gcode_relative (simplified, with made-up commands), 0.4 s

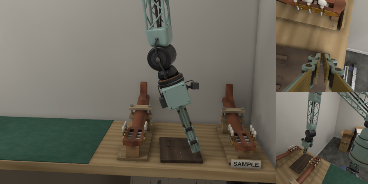R 707 399 60, 36 3 -93, 9 -100 0, 8. Camera 632 -880 513, -10 97 -20, 99 10 1

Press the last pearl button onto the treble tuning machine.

G91 G1 X-3.8 Y1.2 Z45.9 A0.3 B0.1 C15.2 S0.0
